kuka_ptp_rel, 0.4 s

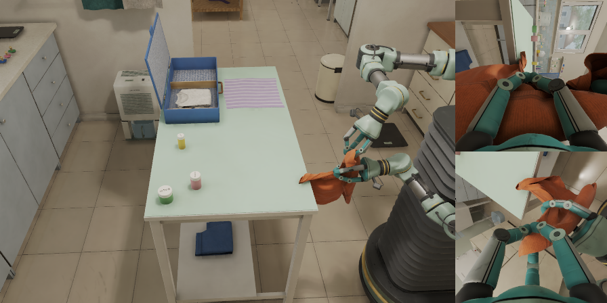R joints 88 23 -90 116 86 -97 -46, 536 -9 989, 51 19 -84, -85 21 -47, 0, tips 0 -5 145, 7 1 147, -6 9 148. L joints 22 7 -62 102 -32 -83 -54, 552 -10 888, 100 2 -9, 7 50 86, 0, tips 0 4 148, 5 -4 148, -7 -4 149. Torso joints 377. Base. Camera 999 952 1855, -2 -75 -66, -100 4 -1

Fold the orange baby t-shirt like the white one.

R: PTP_REL {A1 0.24, A2 0.02, A3 -0.15, A4 0.69, A5 0.18, A6 -0.32, A7 0.79}
R: GRIP(46.7)
L: PTP_REL {A1 0.63, A2 0.45, A3 -1.45, A4 0.52, A5 0.88, A6 -1.86, A7 1.27}
L: GRIP(54.8)
